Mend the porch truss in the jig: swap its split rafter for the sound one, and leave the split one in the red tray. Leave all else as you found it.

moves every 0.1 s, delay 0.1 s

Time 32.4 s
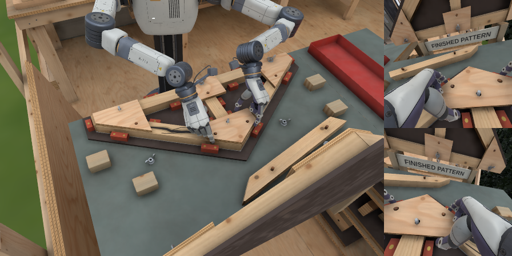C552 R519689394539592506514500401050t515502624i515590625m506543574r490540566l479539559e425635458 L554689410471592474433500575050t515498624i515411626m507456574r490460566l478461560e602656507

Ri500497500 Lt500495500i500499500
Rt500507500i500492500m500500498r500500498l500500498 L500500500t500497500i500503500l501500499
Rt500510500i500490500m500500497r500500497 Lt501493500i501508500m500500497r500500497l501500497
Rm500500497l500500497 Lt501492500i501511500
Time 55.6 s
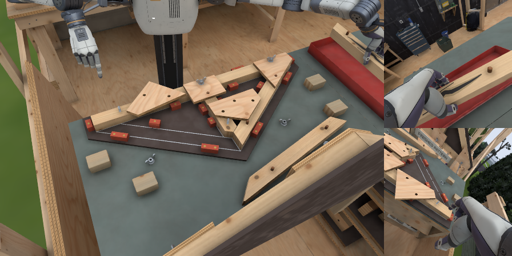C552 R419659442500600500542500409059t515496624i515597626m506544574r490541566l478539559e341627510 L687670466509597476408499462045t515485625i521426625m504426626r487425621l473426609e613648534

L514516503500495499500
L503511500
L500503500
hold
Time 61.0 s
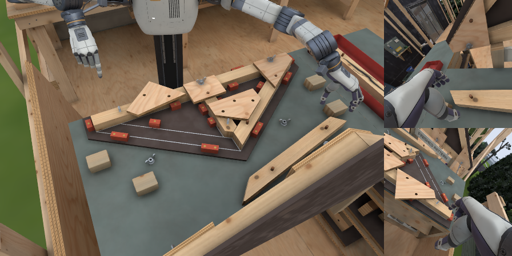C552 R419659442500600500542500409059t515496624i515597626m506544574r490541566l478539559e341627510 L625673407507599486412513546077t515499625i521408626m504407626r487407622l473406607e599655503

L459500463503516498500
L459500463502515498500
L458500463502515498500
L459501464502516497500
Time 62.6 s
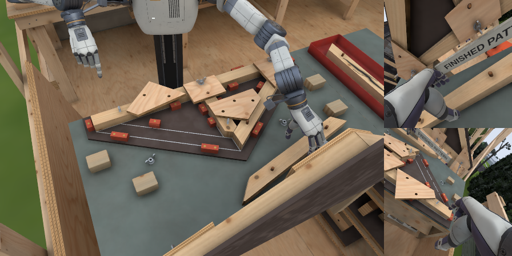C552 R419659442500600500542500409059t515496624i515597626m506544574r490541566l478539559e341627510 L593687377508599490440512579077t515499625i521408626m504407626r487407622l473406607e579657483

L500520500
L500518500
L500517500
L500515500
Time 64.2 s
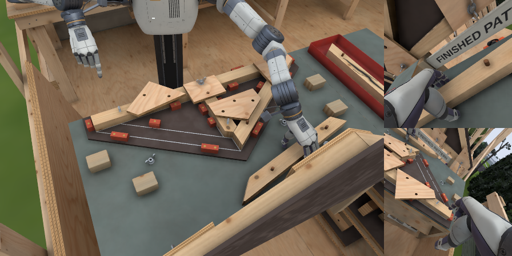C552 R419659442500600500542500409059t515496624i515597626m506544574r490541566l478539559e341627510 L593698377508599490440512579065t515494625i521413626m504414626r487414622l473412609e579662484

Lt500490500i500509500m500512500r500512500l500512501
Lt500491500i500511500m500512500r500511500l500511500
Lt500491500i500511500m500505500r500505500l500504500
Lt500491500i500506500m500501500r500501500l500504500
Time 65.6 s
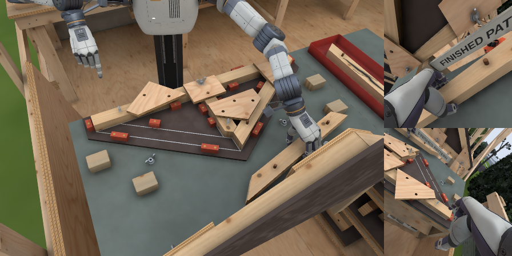C552 R419659442500600500542500409059t515496624i515597626m506544574r490541566l478539559e341627510 L593688377507599491440512579044t516485624i521425625m504425626r488425621l473423609e579656483

L485452503500503500500t499475495i500514497
L467466506500507500500t499476495
L454481508500510500500t499477495m500508498
L448492509500511500500i500513498
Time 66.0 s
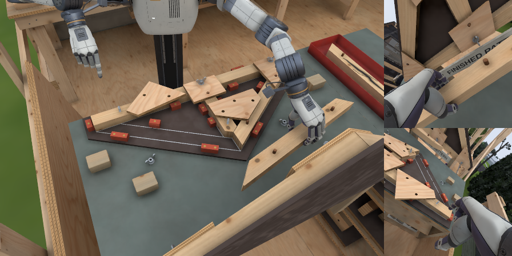C552 R419659442500600500542500409059t515496624i515597626m506544574r490541566l478539559e341627510 L581671379507599490448512584045t516485624i521426625m504425626r487425622l473424609e579651483

L448498509500511500500t500475495
L447499509500511501500t500472494i499515497m500509498r500504499
L446499509500511501500e495504497
L446498509500511500500e492503495
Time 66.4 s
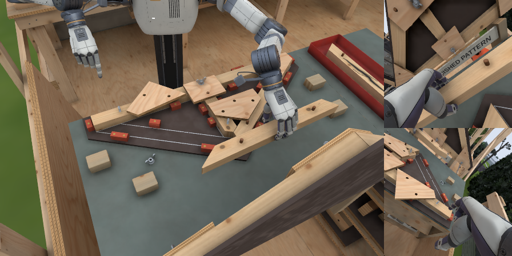C552 R419659442500600500542500409059t515496624i515597626m506544574r490541566l478539559e341627510 L562671381505599489460512591045t515485624i521426626m504425626r487425622l473424609e578655482

L446498509500511500500t500473494e490503494
L446499509501511500500e488504494
L446499509501511500500e486501492
L447499509500511500500t499474495i500514497
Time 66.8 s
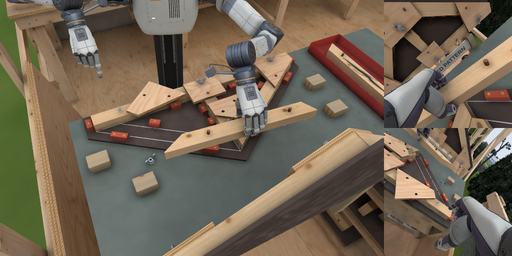C552 R419659442500600500542500409059t515496624i515597626m506544574r490541566l478539559e341627510 L539671385504599488475512596045t515485624i520426626m504426626r487425622l473424609e573656479

L447498509500512501500
L448498509500512501500
L447498509500511500500
L446498509500511500500
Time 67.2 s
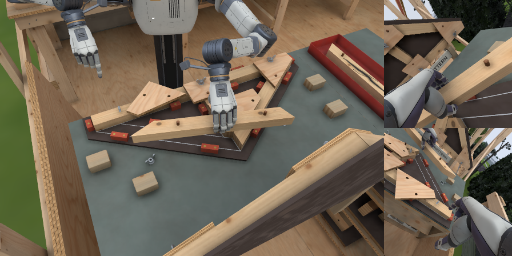C552 R419659442500600500542500409059t515496624i515597626m506544574r490541566l478539559e341627510 L517671388501599488491512599045t515486625i521426626m504426626r487425622l473424609e565657475

L446498509500511500500e476498490
L446499510500512500500e475497490
L451505509500511500500e478501493
L456517508500509501500e480508495
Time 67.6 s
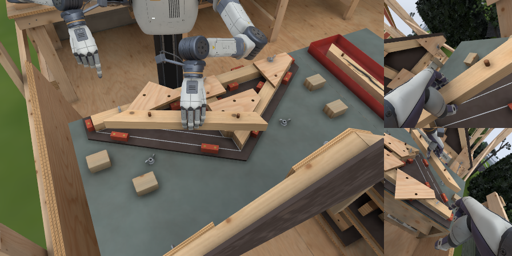C552 R419659442500600500542500409059t515496624i515597626m506544574r490541566l478539559e341627510 L495671392500599488507512599045t515486625i521426626m504426626r487425622l473424609e555657471

L469525505500506501500
L484526503
L497517501500501500500
L500507501
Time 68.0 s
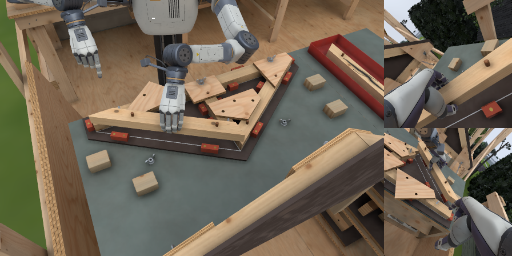C552 R419659442500600500542500409059t515496624i515597626m506544574r490541566l478539559e341627510 L483681394498599488514512598045t515486625i521426626m504426626r487425622l473424609e552662471

hold
hold
hold
hold
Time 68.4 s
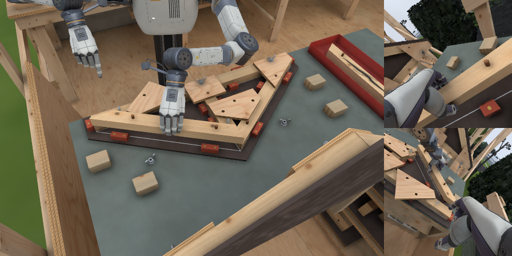C552 R419659442500600500542500409059t515496624i515597626m506544574r490541566l478539559e341627510 L484682394498599488515512598045t515486625i521426626m504426626r487425622l473424609e552662471

L501505501
L501512501500501500500
L501515503
L501512504
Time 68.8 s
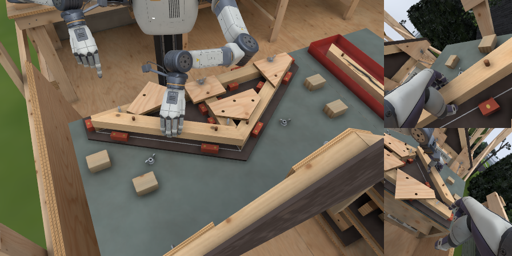C552 R419659442500600500542500409059t515496624i515597626m506544574r490541566l478539559e341627510 L484687394498599488516512598045t515486625i521426626m504426626r487425622l473424609e553665472

L501508506
L501505506
L501505505
L500508502
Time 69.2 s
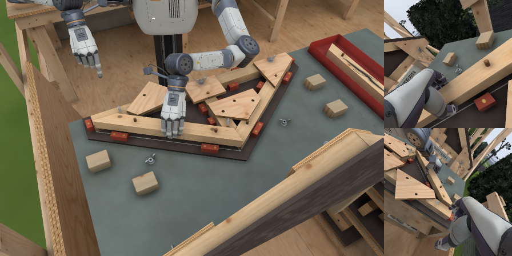C552 R419659442500600500542500409059t515496624i515597626m506544574r490541566l478539559e341627510 L484690396498599488516512598045t515486625i521426626m504426626r487425622l473424609e554667473

L500509501
L499509500
L500509500
L500508500
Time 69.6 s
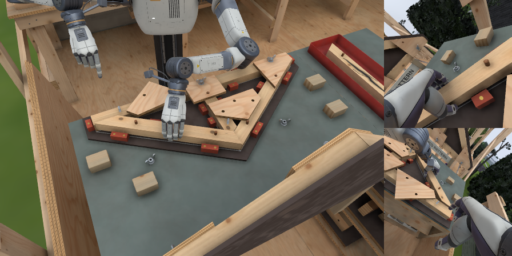C552 R419659442500600500542500409059t515496624i515597626m506544574r490541566l478539559e341627510 L484695396498599488516512598045t515486625i521426625m504426626r487425622l473424609e554670474

hold
L500501501
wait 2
L500500500t500486498i500506499m501504499r500501500
Lt500501500i500501500m500501500r500501500
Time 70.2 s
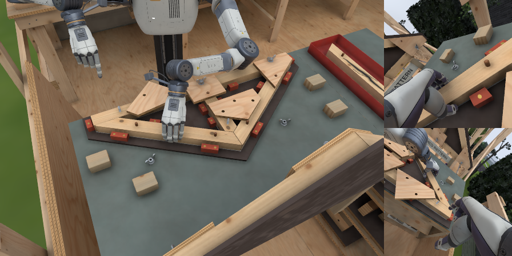C552 R419659442500600500542500409059t515496624i515597626m506544574r490541566l478539559e341627510 L484696396498599488516512598045t514486625i521426626m504426626r487425622l473424609e554671474

Lt500502500i500498500m500498500r500498500l500498500
Lt500504500i500496500m500496500r500496500l500495500
L500500501t500508500i500489500m500489500r500489500l500489500
Lt500514499i500483499m500483499r500485500l500487499
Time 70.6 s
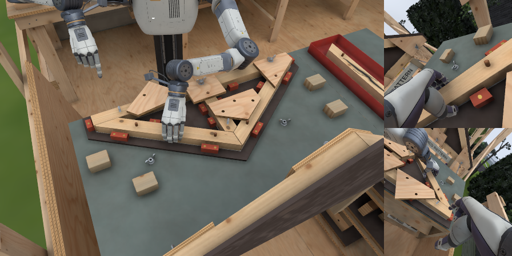C552 R419659442500600500542500409059t515496624i515597626m506544574r490541566l478539559e341627510 L484696396498599488516512598052t515490625i521423626m504423626r487422622l473420609e554671474

Lt500509500i500487500r500487500
Lt500504500m500493500
Lt500499500l500497499
hold
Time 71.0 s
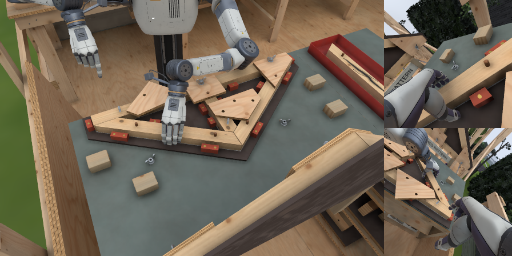C552 R419659442500600500542500409059t515496624i515597626m506544574r490541566l478539559e341627510 L484696396498599488516512598077t514499624i521407626m504407626r487407622l473407608e554671474

L500494500
L500483500
L500469500e499481494
L500459500
L500458500
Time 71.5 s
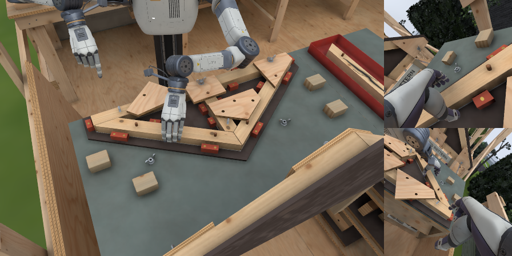C552 R419659442500600500542500409059t515496624i515597626m506544574r490541566l478539559e341627510 L484685396498599488515512598077t514499624i521408626m504407626r487407622l473406608e554664473

L499466500
L500478500
L501490500
hold
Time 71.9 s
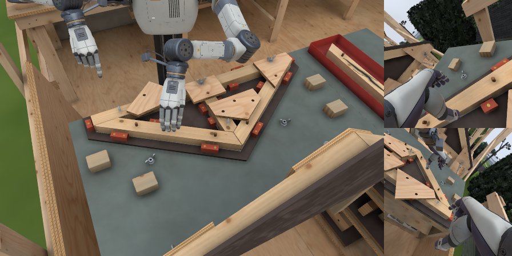C552 R419659442500600500542500409059t515496624i515597626m506544574r490541566l478539559e341627510 L484675396498599488516512598077t514499624i521408626m504407626r487407622l473406608e553659471

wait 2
Lm500501499
Lt501503500i499496500m500515496r500507499l500501500
Lt501508500i497491499m501536482r500526492l502519503
Lt500511499i495489498m502542464r502550466l505546491
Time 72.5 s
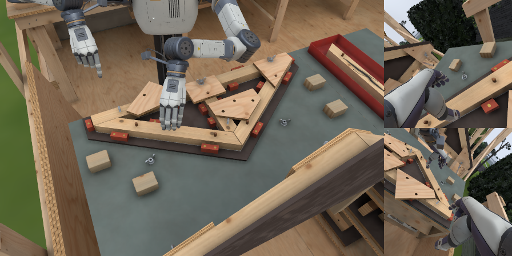C552 R419659442500600500542500409059t515496624i515597626m506544574r490541566l478539559e341627510 L484675396498599488516512598073t515502624i520403626m504426620r487418620l473412609e553659471

Lt500510499i495491498m502531455r503543450l506553465
Ll504531452
Li499499500l501508466
hold
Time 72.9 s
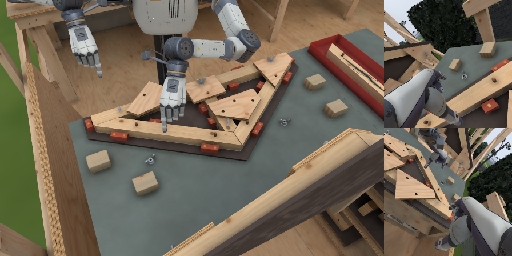C552 R419659442500600500542500409059t515496624i515597626m506544574r490541566l478539559e341627510 L484675396498599488516512598072t515512623i515394623m506456576r490461572l479463569e553659471

Lm500500499r500500498l501501497
R503502498501499499500 L499500505498500500500t500484502i500511502r500499496l500499496
R510505494501497499500 L498500513496499500500
R519510489501494498500 L497501526493497500500t500486501i500514501l500499498
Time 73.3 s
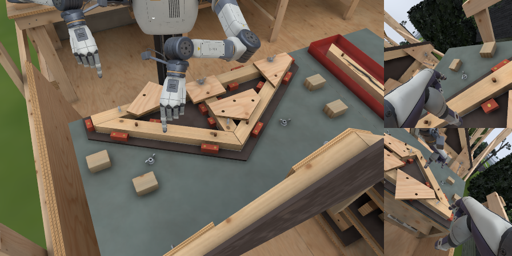C552 R420660441501600501543501410059t515496624i515597626m506544574r490541566l478539559e342626509 L484674398498599486515514598060t515504625i515401625m506456575r490460567l479461561e554660472

R528514484502491497500 L495501538490496501500t500491500i500511500e517511508
R533517481503489496500 L494501547487496501500t500491499i500510499
R536519479503488496500 L494501550486495501500t500491499i500510499
R537520478503488496500e522495468 L494501551486495501500t500492499i500507500m500500499r500500499l500500499
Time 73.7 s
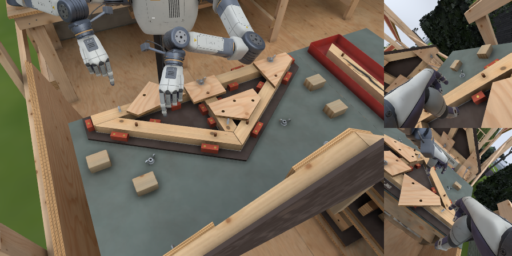C552 R432666435504600505555501417059t515496624i515597626m506544574r490541566l478539559e349624497 L482675413498596471510529595039t515490625i515416625m506456575r490460566l479461560e561666475

R536520478503488495500 L494502550487495501500t500498500r500499500l501500500
R536519479503488495500 L493502550487495501500t501492500i501509500r500500499l500500499e495510501
R535518479502488496500 L493501550487495501500t500501500i499500500r500500501l500500501e490506498
R530515482502490496500 L494501543489496501500i500498500m500500501
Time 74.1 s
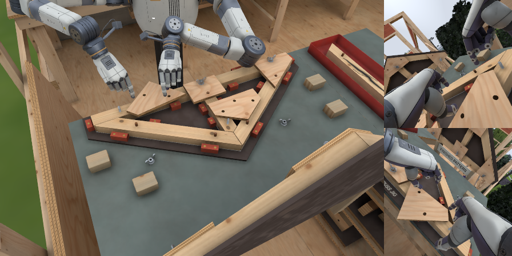C552 R449675425509599511571501429059t515496624i515597626m506544574r490541566l478539559e359624484 L479675436500586450502550586027t516482624i515425625m506456574r490460566l479461559e559670476

R522512487501493497500 L496502531492497501500
R513507493500496498500 L497501518495498500500
R505502497 L498500508
hold
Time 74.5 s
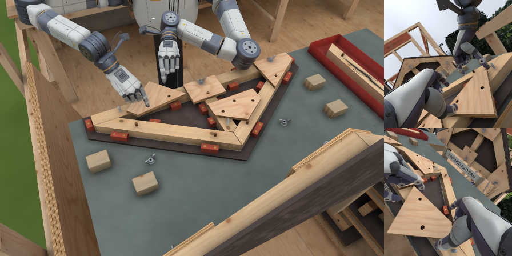C552 R456678422511598513576500435059t515496624i515597626m506544574r490541566l478539559e364627478 L478675445500582442498558582032t515486624i515421625m506456575r490460567l479461560e556672475

hold
R500500500
R500504500 L500506500
R500511500 L500516500
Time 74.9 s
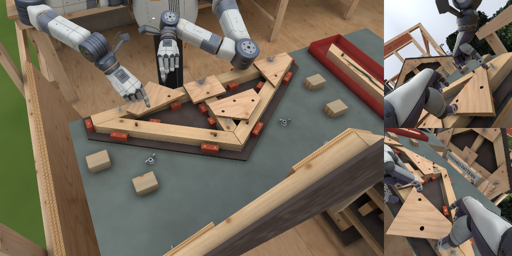C552 R455679421511599513576500435059t515496624i515597626m506544574r490541566l478539559e364627478 L478676445501582443499557582032t515486624i515421625m506456575r490460567l479461560e556672475

R500517500 L500525500
R500520500 L500527500e505512507
R500519500 L500526500e505509506
R500517501 L500522500
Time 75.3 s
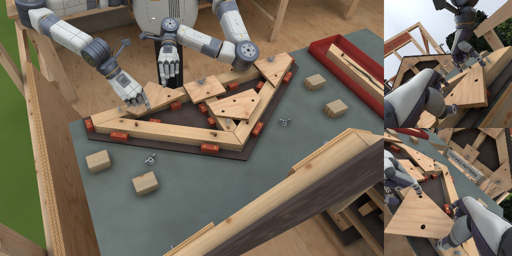C552 R455686421511599513576500435059t515496624i515597626m506544574r490541566l478539559e364630478 L478686445501582443499557582032t515486624i515421625m506456575r490460567l479461560e558677478

R500512501 L501516501
R500506500
L502506502
L502504502501500500500
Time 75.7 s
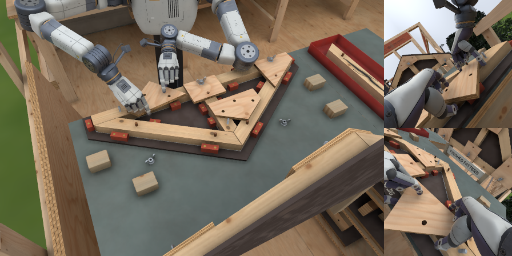C552 R455690421512598513575500434059t515496624i515597626m506544574r490541566l478539559e364632477 L477689444501581442499558581032t515486624i515421625m506456575r490460567l479461560e558678479

hold
hold
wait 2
R504498500
R505497500
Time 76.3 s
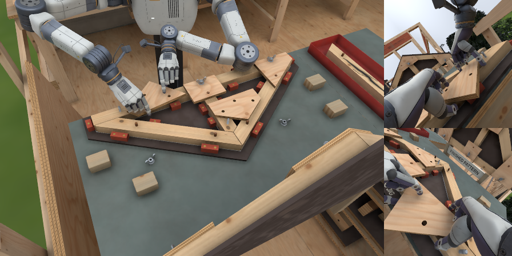C552 R455690421512598513576500434059t515496624i515597626m506544574r490541566l478539559e364632477 L477689444501581442499558581032t515486624i515421625m506456575r490460567l479461560e558678479

hold
hold
hold
Rt500509500i500491500
Rt500503501i500497501
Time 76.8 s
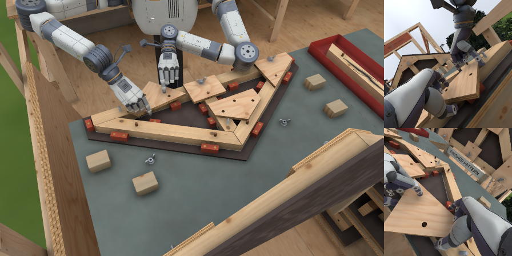C552 R456689421512598513576500434056t515498625i515595626m506544574r490541566l478539559e365631477 L477689444501581442499558581032t515486624i515421625m506456575r490460567l479461560e558678479

Rt500501500i500500499
Rt500502499i500498499
Rt500502499i500498499
Rt500503500i500495500
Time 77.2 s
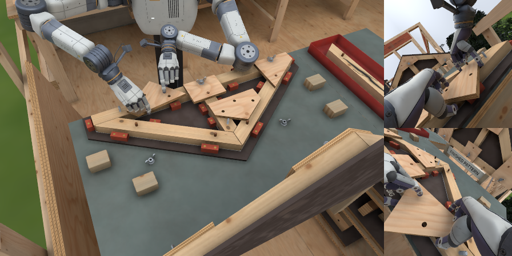C552 R456689422512598513576500434050t515502624i515591625m506544574r490541566l478539559e365631477 L477689444501581442499558581032t515486624i515421625m506456575r490460567l479461560e558678479

Ri500497500
Rt500506501i500493501m500500499
Rt500511500i500490500m500500497r500500497l501500497
R503500500t500511500
Ri501491500m500500497r500500497 L502505501
Ri501490500m500500497r500500497l501501498 L500505498
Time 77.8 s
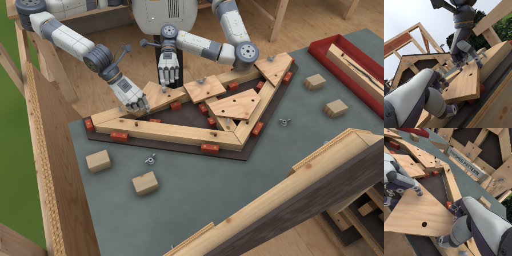C552 R456689422512598513576500434046t515505625i514587625m506544571r490541563l479539557e365631477 L477689444501581442499558581032t515486624i515421625m506456575r490460567l479461560e558678479

Rm500500497l501501498 L499505495
Rm500500497r500500497l500500498 L498504494
R502497499t501510500m500500497l500500498 L498502495
R501490499m500500497r500501497l500500498 L498494497
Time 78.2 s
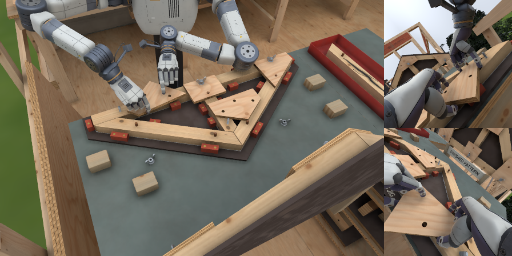C552 R456689422511599513576500434046t515505625i515587625m506544568r490541560l479540554e365631477 L477689442502581442499558581034t515487624i515421625m506456575r490460567l479461560e558678479

R501483499e500491502 L499486499t500498500
R499480498501501500500m500500497r500501498l500501498e500487503 L498480498
R494480496501504500500 L496479493500503500500
R485483494500509500500m500501498r500501498 L491483487500510500500t501497501e509485498
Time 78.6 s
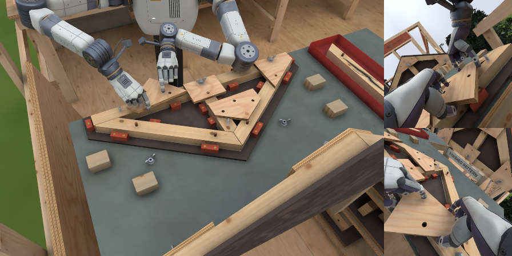C552 R455681421511598514574501433046t515505625i515587625m506544564r490542557l478541552e364627478 L476682440500582443500557582033t514487624i515421625m506456575r490460567l479461560e556675477

R477489491499514500500 L488490479500515500500e517485501
R471497488500518500500 L485496472500518500500
R470500487500520500500 L482500468500520501500t501498500
R469501487500520500500 L480501467500521501500
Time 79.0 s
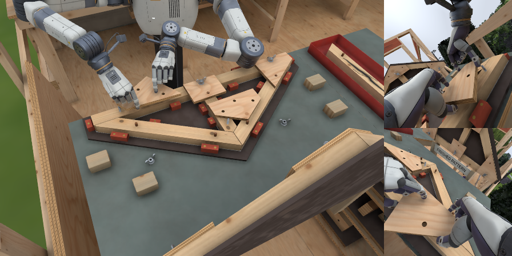C552 R446678417514598510559500419046t515505625i514587625m506545563r490542556l478541551e359625483 L470679432489582444517557580032t515486625i515421625m506456575r490460567l479461560e563670478

R471500488500520500500 L480501468500521501500
R471501489500520500500 L479500468500521500500e505487498
R472501489500520500500e494495509 L479501468500520501500e501485496
R474501489500519500500 L479501469500520501500t501498499
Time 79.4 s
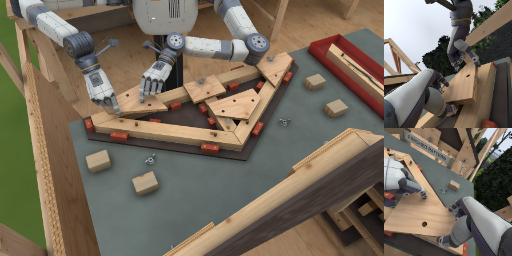C552 R434678412517598506533500406046t515505625i514587625m506545563r490542556l478541551e356624488 L461679419473583450540556572032t515486625i515421625m506456575r490460567l479461560e565665477

R480502491500516501500 L482503474499517501500
R489506495500510501500 L490505484499509501500
R496507498 L496507494
L499504500500501500500t500499500
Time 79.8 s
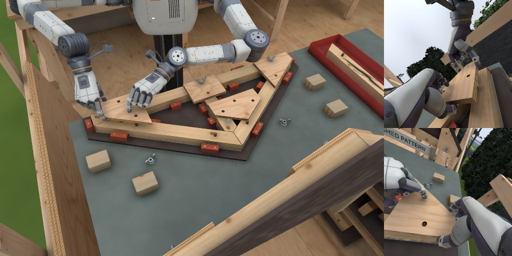C552 R427679408517598503514500401046t515505625i515587625m506545563r490542556l478541551e355624489 L455681410464582456552557563031t516485624i515421625m506456575r490460567l479461560e563663475

L500501501t500500501
hold
hold
hold
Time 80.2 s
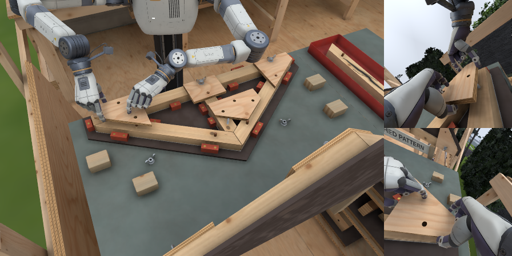C552 R427680408517599503514500401046t515505625i515587625m506545563r490542556l478541551e355624489 L455681410463582456553557563032t515486625i515421625m506456575r490460567l479461560e563662475

Lt500499499
R499501500
R498502500
hold
hold
